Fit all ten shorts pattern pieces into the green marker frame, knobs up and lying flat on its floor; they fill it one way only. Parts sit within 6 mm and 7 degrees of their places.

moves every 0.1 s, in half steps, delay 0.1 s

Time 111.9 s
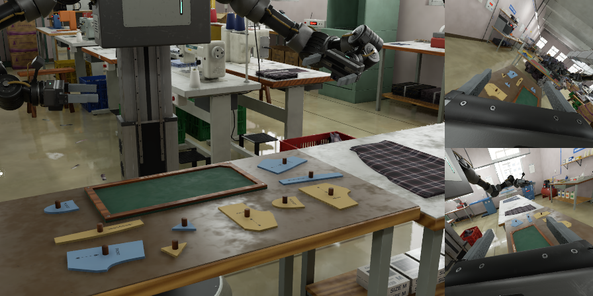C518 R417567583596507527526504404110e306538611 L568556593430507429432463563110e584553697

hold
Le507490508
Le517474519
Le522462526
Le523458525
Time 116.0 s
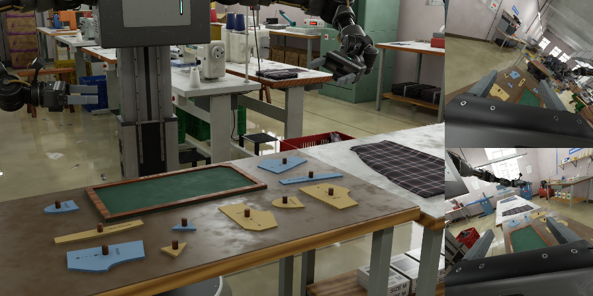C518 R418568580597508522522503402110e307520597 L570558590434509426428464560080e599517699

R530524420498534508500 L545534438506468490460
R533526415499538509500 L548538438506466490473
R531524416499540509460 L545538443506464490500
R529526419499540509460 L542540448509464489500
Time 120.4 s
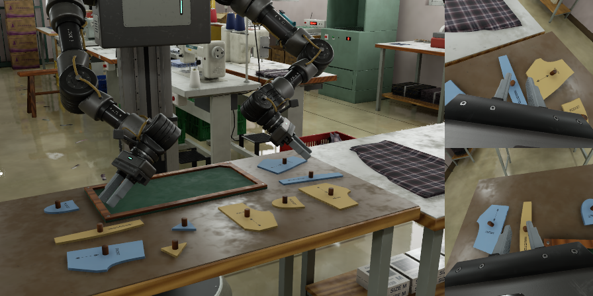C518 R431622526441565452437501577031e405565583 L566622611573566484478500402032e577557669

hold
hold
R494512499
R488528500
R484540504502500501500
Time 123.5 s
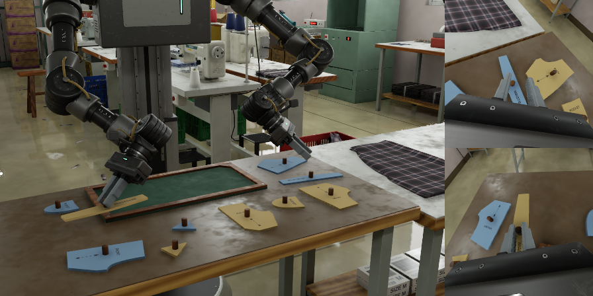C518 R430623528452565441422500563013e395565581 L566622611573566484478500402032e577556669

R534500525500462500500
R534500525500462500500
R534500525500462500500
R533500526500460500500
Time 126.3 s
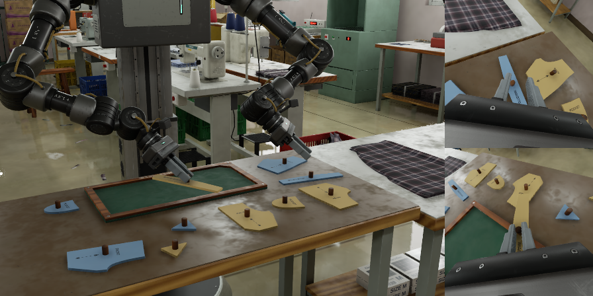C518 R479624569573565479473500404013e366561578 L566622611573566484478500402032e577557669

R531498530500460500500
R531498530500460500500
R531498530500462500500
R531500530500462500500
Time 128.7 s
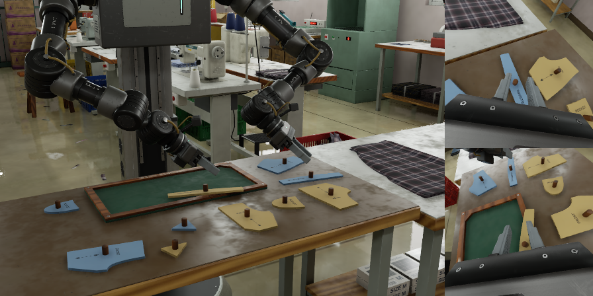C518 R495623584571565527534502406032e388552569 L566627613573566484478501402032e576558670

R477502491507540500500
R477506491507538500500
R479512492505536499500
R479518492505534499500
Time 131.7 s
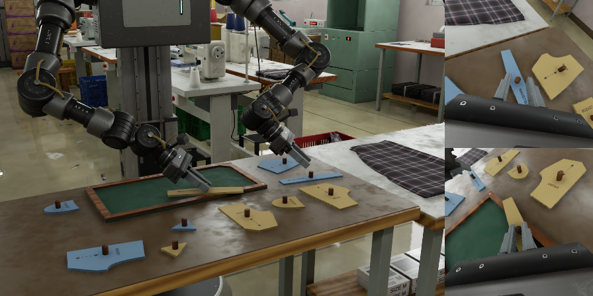C518 R490635580578563496487509401013e378566581 L566630614573566484478500402032e575559670

R513448510497488501500
R520456517495480501500
R529472522494474503500
R533490524494472503500
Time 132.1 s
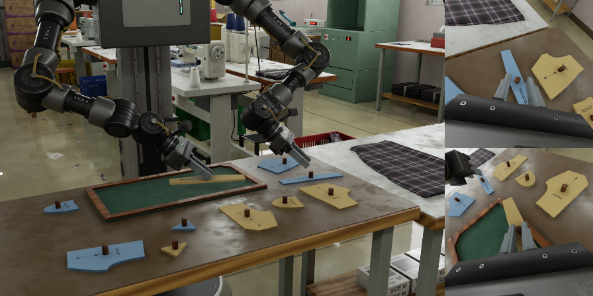C518 R493625582577563501495507400013e379561577 L566630614573566484478500402032e575559670

R533500524492470502500
R530506524493472500500
R526516520495478501500
R515534514496484500500
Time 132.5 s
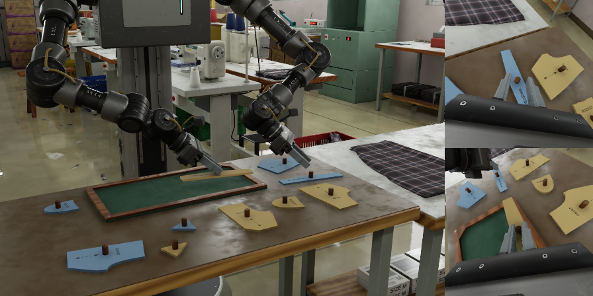C518 R500625587575565513516502401013e388558574 L566630614573566484478500402032e575559670

R509542508
R503540502500498500500
R500526500
R497512501
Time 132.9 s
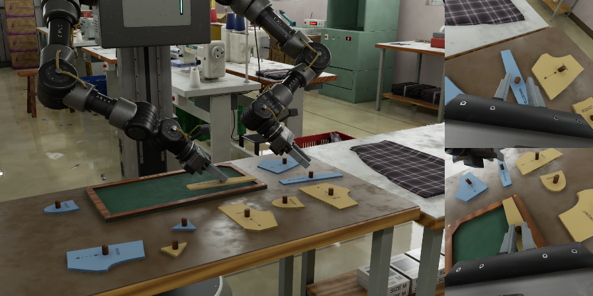C518 R502632589574565518523500403013e394560576 L566630614573566484478500402032e575559670

hold
hold
R500500500
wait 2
R502502501500500496500
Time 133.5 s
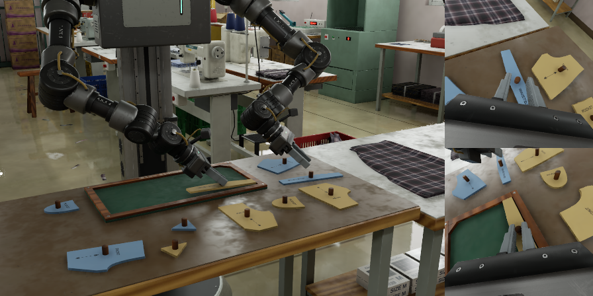C518 R502634589574565518523500403013e394561577 L566630614573566484478500402032e575559670

R502504501500500493500
R502506501
R500506500
R500508500
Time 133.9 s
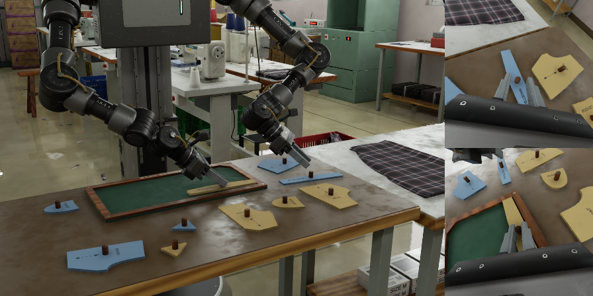C518 R502635590576563518523499403013e394562578 L566630614573566484478500402032e575559670

R500508500
R505506499
R508502498
hold
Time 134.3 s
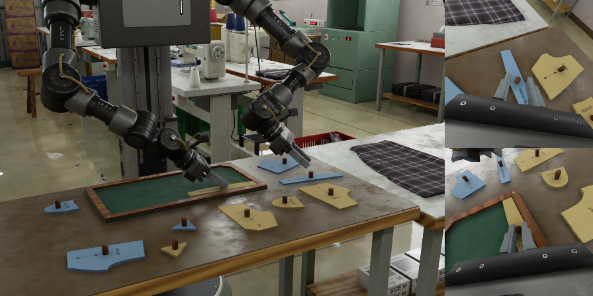C518 R503636589576563518523500403013e394563578 L566630614573566484478500402032e575559670

hold
hold
L505510499
L511522497
L515530497
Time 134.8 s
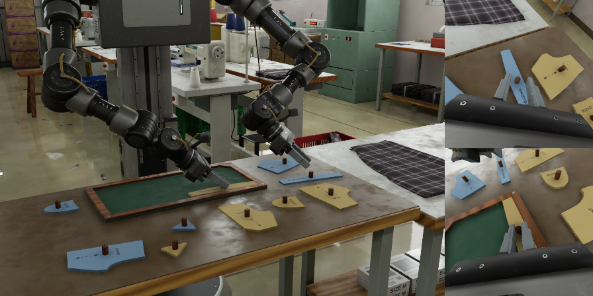C518 R503636589576563518523500403013e395563578 L567630614573566484478500402032e575560670

L515528497499500502500
L513524498
L508518498
L503512499
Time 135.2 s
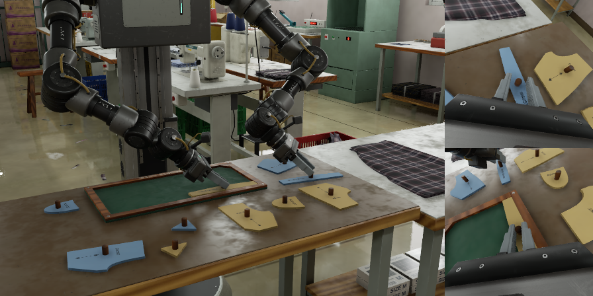C518 R503636589576563518523500403013e395563578 L570636613573567484478500402032e573563672

hold
hold
L501500498
R500500500500500500519 L503500499500500500468
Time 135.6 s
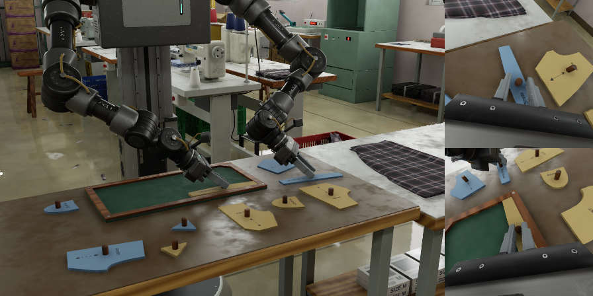C518 R503636589576563518523500403013e395563578 L570638613573567484478500402032e572563673

hold
hold
hold
R500502500
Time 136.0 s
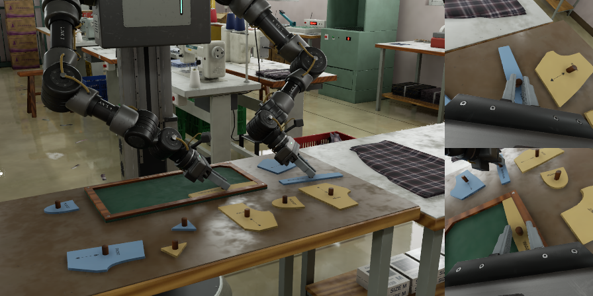C518 R503636589576563518523500403032e395563578 L570638613573567484478500402013e572563673

hold
R500490500 L499492502
R500472500 L499476502
R498456496500502500500 L496458495500502500500
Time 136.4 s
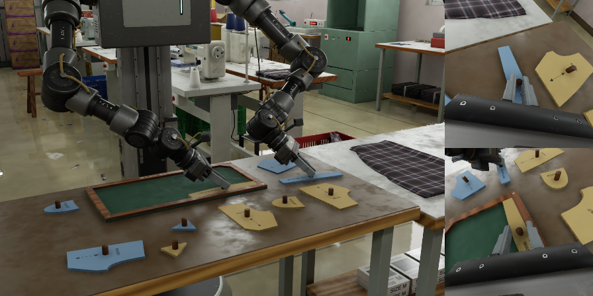C518 R503635589576563518523500403032e395563578 L570637613573567484478500402013e573563673

R494444494500504500500 L488440488500506500500
R488452484500510500500 L475438479501514498500
R477474468500518500500 L460448465501524498500
R465492452500526500500 L447468455500532500500
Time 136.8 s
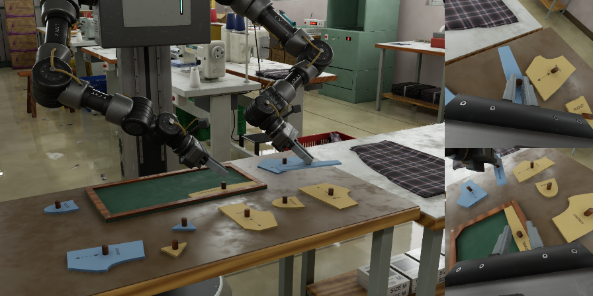C518 R502625587576563513518499402032e391559574 L567625610571567478471500404013e577558671

R455500442502534501500 L439486450500536500500e497482454
R452500435500538500500 L433496452500538500500e490484450
R452502435500538500500 L433500452500538500500e489486452
R453500433500538500500 L434500455502538501500e488486456
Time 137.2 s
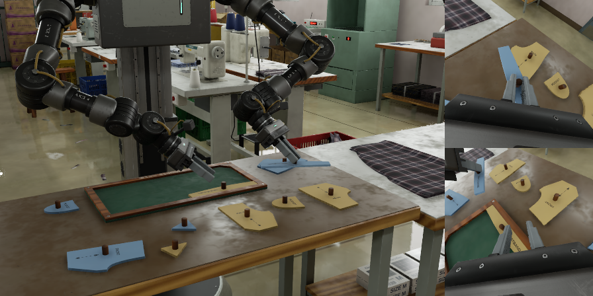C518 R492625574577563495493500400032e380560575 L554622599564566460447500415013e577553661

R453500438500538500500 L436500458501538503500
R452500435500538500500 L434500462501538503500
R452502435500538500500 L435500464500538500500
R452500435500538500500 L435500464500538500500
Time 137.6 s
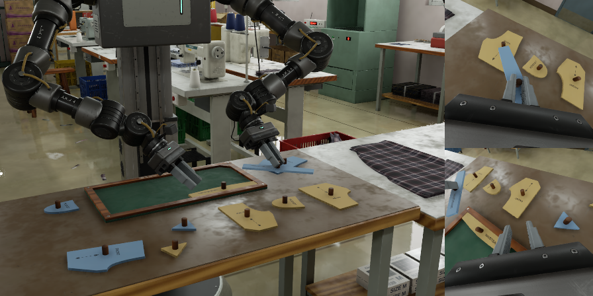C518 R482625560573564474466500406032e371561578 L540622591550567445426500433013e574550652

R450500434499538502500 L434500466500540500500
R450500434499538502500 L436500472502538501500
R452498435500538500500 L437498473502538501500
R451500437500540500500 L437500477502538501500e476470449
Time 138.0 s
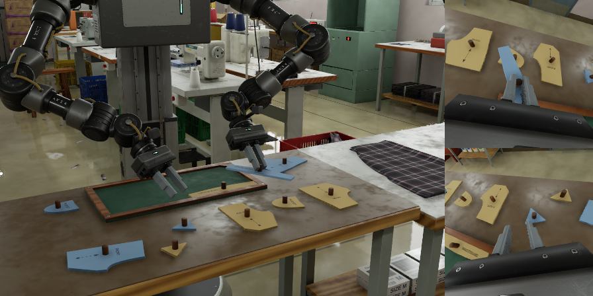C518 R472625546562564455442500419032e366562580 L526622584533567433410501457013e570543640

R451500437500538500500 L437500477499538502500e471466446
R449500436502538501500 L435500481500538500500e473476459
R450498434502538501500 L437500482500538500500e480488475
R451500437499538502500 L435500485500538500500e491502492
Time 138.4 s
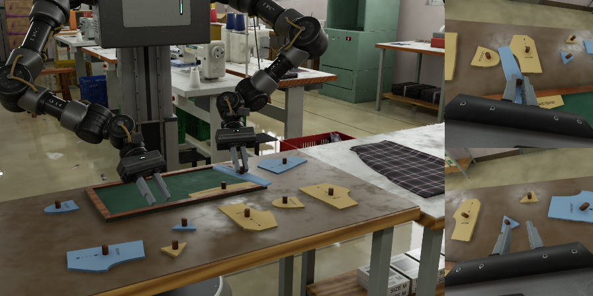C518 R461625533548565440421501438032e364563581 L512622579513567427401501483013e565537629

R453500438499538502500 L437500489499538502500e499512506
R451500437500540500500 L436500490499540502500e504518514
R451498437500538500500 L438498492500540500500e506520517
R448502438502538501500 L436498495500538500500e505522519
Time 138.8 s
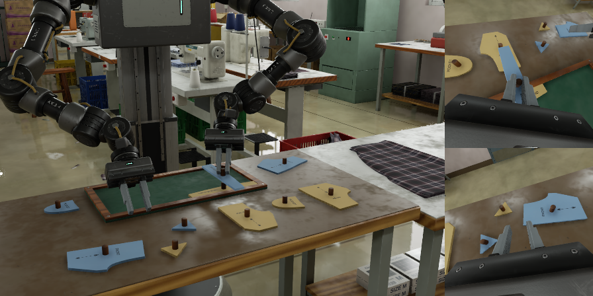C518 R451625519529565430407501462032e365564581 L499623577492567426401500512013e563539629

R449504436502538501500 L438498496499538502500e503520518
R450510439500538500500 L437500500501538503500e498514508
R456514444499534502500 L441500502500538500500e493502496
R463518456499528502500 L439500506500538500500e491504495
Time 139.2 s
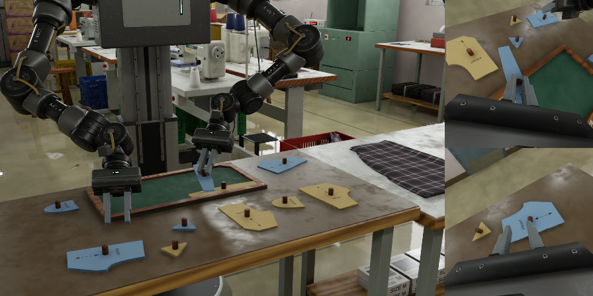C518 R440627506509566425401501489032e370565581 L486622576472567431408500538013e563543632

R476516470500520500500 L437500505500540500500e487502490
R486510485500510500500 L439500509502538501500
R494502494500504500500 L439498513500538500500
L439500518500540500500
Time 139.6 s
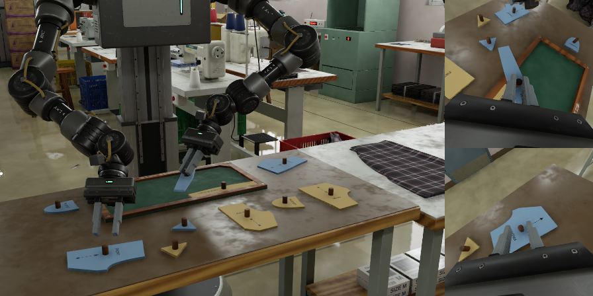C518 R436630500499566425400500501032e375565581 L473622577454567442422500563013e560543630

L439500518500540500500
L441498519500538500500
L441500521502538501500
L440500523502538501500
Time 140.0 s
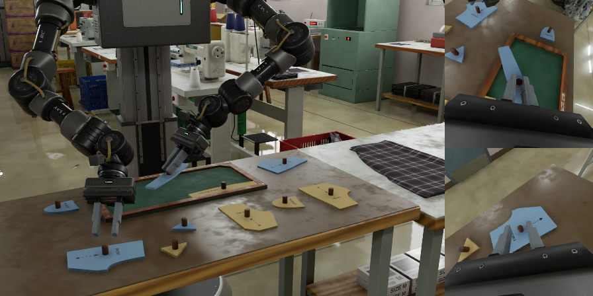C518 R436630500499566425400500501032e375565581 L460623581439567457443500582013e555541624

L441498526500538500500
L442498529500538500500e464500479
L442498531500538500500e463502481
L443500534500538500500e456498477
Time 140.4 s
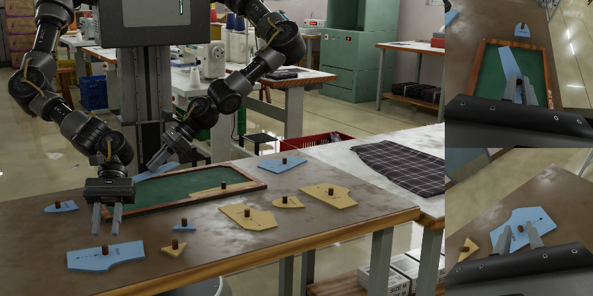C518 R436630500499566425400500501032e375565581 L447623587429567476468500595013e547539618

L441500537500538500500
R500500500 L444502537500538500500
L449506535501536498500
L460520530501528498500
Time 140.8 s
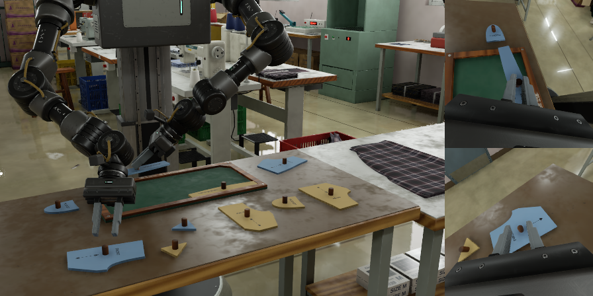C518 R436630500499566425400500501032e375565581 L435623595426567496495500600013e536538613

L472540521500518500500
L485550514500510500500
L494544506e484540519
L499528502e496534519
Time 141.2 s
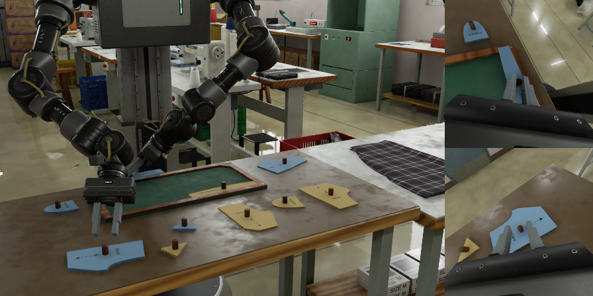C518 R436630500499566425400500501032e375565581 L430631599426567506508500600013e527542612

L503516499
hold
L500500500
hold
hold
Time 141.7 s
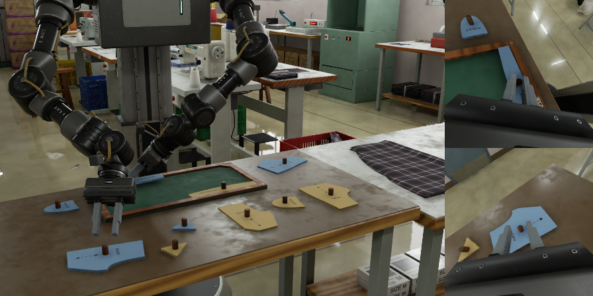C518 R436630500499566425400500501032e375565581 L430634598426567506507500600013e526547614

hold
L500500500500502500500
L498502499
L497506501502502501500
L499508502
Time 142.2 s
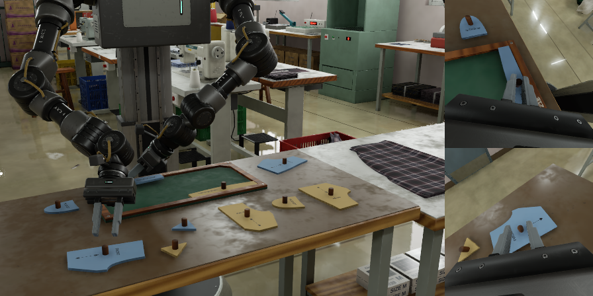C518 R436630500499566425400500501032e375565581 L430634598426567506508500600013e526547614

L500508500
L500506500
L496506502
L494504503
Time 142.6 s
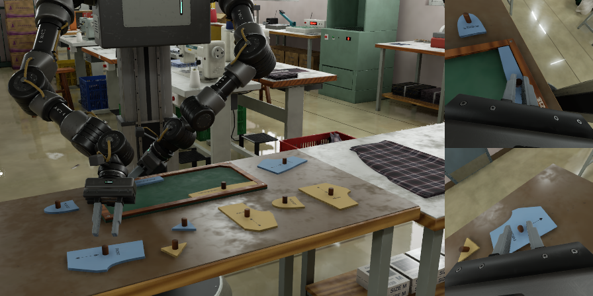C518 R436630500499566425400500501032e375565581 L429636598426567507509499600013e525548614

hold
L497500501
hold
hold
L499500502501502498520
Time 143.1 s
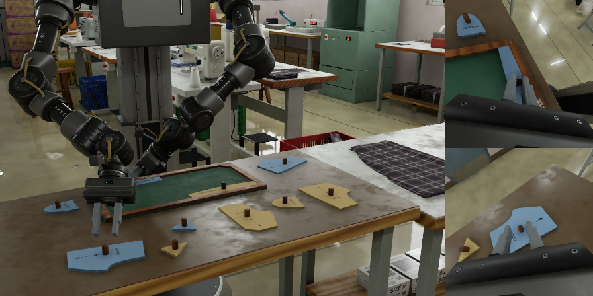C518 R436630500499566425400500501032e375565581 L429636599426567507508499600012e524548615

hold
hold
L499500502500500500500
L500500500
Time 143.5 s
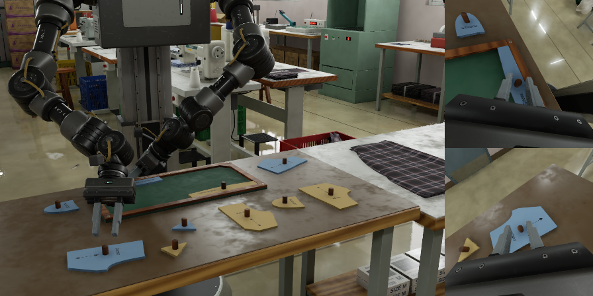C518 R436630500499566425400500501032e375565581 L428636599426567507509499600032e524548614

hold
L500496500
L500482500
L501466498
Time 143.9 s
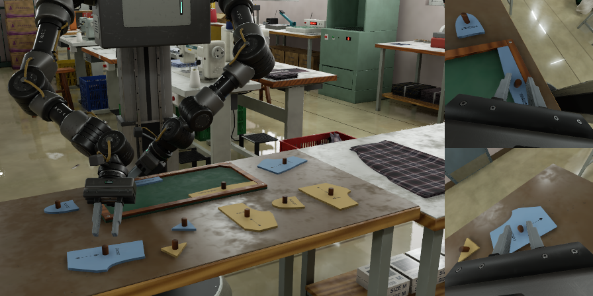C518 R436630500499566425400500501032e375565581 L428636599426567507509499600032e524548614

L503456499500498500500
L506452497500494500500
L515466490500486500500
L522484483500476500500
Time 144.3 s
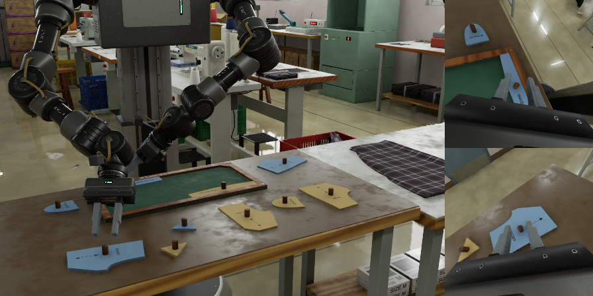C518 R436630500499566425400500501032e375565581 L429627598426567504505499600032e528543613

L531498479500468500500
L535500476500464500500
L537500476500462500500
L537500476499462502500
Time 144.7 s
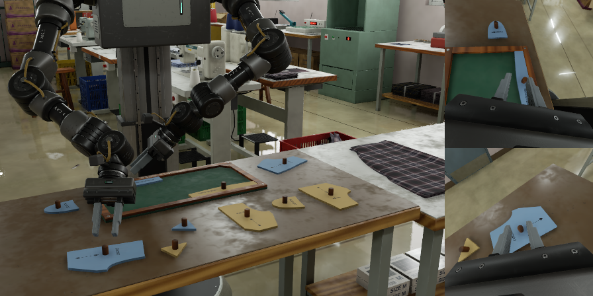C518 R436630500499566425400500501032e375565581 L436626593427568487482499598032e537544616

L536500475499462502500
L537500473500462500500
L538502474500462500500
L538500474500462500500
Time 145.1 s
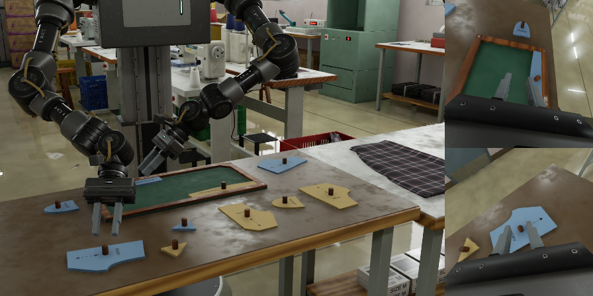C518 R436630500499566425400500501032e375565581 L444626588434567468455499589032e544548622

L537500476500462500500
L537500476498462499500e514514520
L537500476498462499500
L538500474500460500500
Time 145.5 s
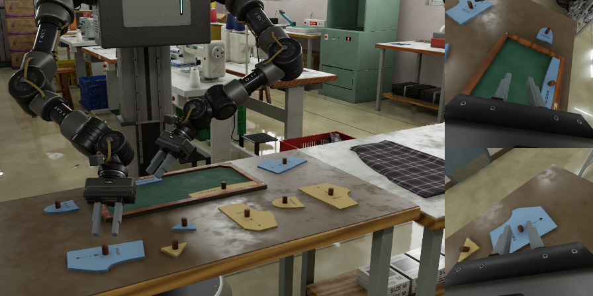C518 R436630500499566425400500501032e375565581 L452626583445567451433499574032e548552627

L537500473500462500500
L537500476500462500500
L540500475498462499500
L539500477498462499500
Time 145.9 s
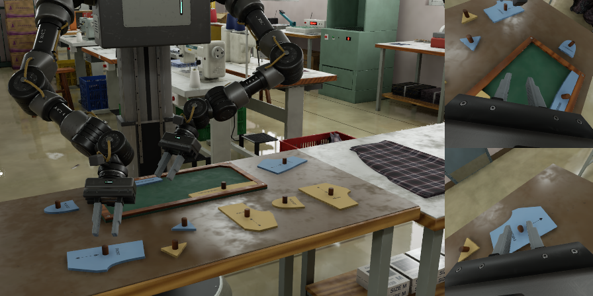C518 R436630500499566425400500501032e375565581 L460626577461567437415499552032e549556631

L538498474498460499500
L537500476500460500500
L537500476500462500500
L540500475498462499500
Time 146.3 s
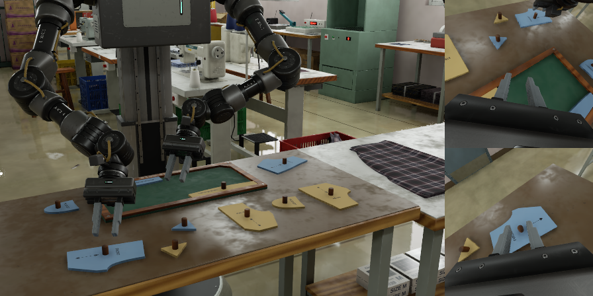C518 R436630500499566425400500501032e375565581 L468626572480567429404499526032e548560634

L540500475498462499500
L539500477500462500500
L536500477500462500500
L539498477498460499500
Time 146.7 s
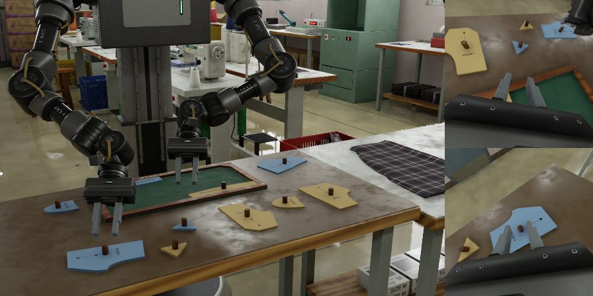C518 R436630500499566425400500501032e375565581 L477626567500567426400499499032e544563635

L539498477498462499500
L539500477500462500500
L539500477500460500500
L538500478501460498500
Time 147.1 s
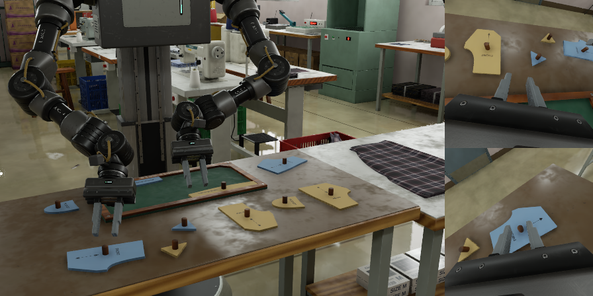C518 R436630500499566425400500501032e375565581 L485626562521567429404499471032e539565635

L538498478501462498500
L538498478500462500500
L541498478498462499500
L538500478498462499500
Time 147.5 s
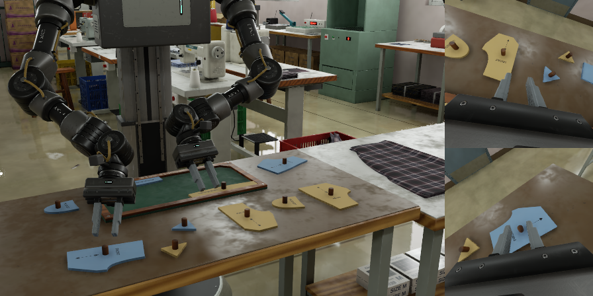C518 R436630500499566425400500501032e375565581 L494626557540567438416500445032e533567633

L538500478500462500500
L537500480501462498500
L537498480501462498500
L538498478500462500500
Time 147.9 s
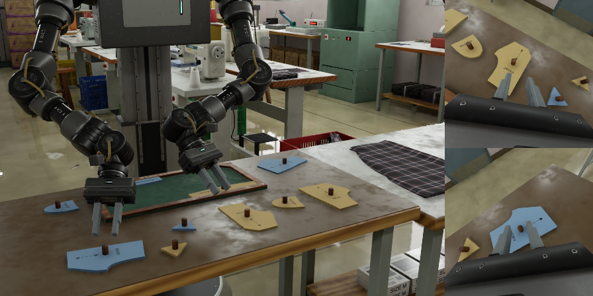C518 R436630500499566425400500501032e375565581 L502626552557567452435500424032e524568631

L538502478500462500500
L537506480498462499500
L535510479498464499500
L532514481500468500500
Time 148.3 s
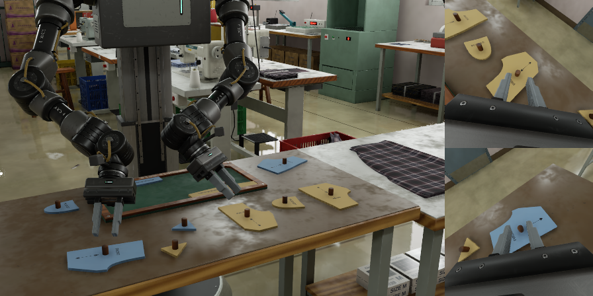C518 R436630500499566425400500501032e375565581 L510627548568567469459500409032e513566627

L521514487500478500500
L512512491500486500500
L505506496
hold
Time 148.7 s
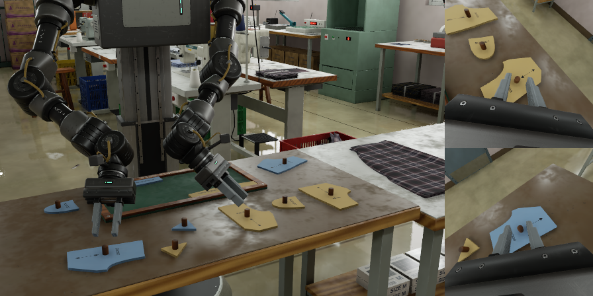C518 R436630500499566425400500501032e375565581 L514630545572567480473501404032e500561622

hold
hold
hold
hold
R500498500e495508497 L500498500e508516502
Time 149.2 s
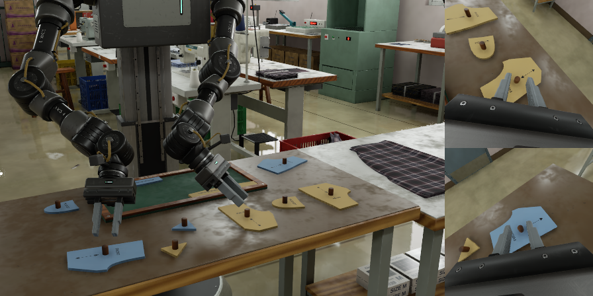C518 R436630500499566425400500501032e375565581 L514630545572567480473500404032e499560622

Re490514494 Le520526502
Re487520495 Le527530502
Re489522496 Le528528500
Re489526496 Le529532498
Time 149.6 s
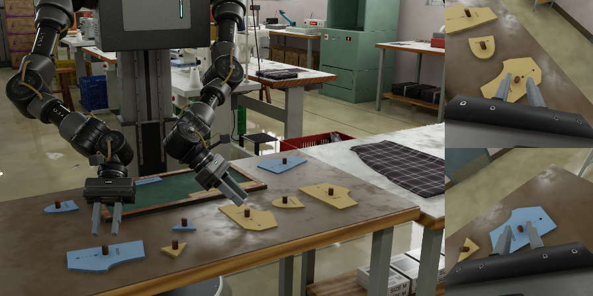C518 R436630500499566425400500501032e374568580 L514630545571567480472500404032e502565622

Re487530495 Le530534497
Re487534495 Le530536497
Re489534496 Le526534495
Re490534497 Le525532494
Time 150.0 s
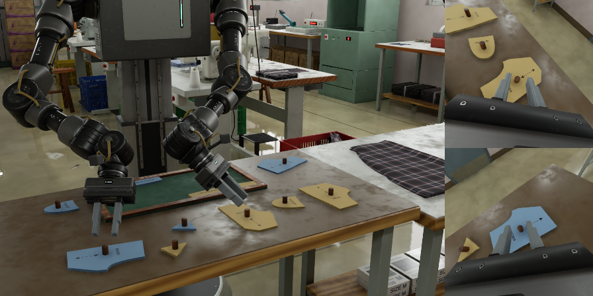C518 R436630500499566425400500501032e371574579 L514630545571567480472500404032e509572622

Re490536497 Le523530493
Re492538498 Le523530493
Re494540499 Le521530492
Re496540500 Le521528492
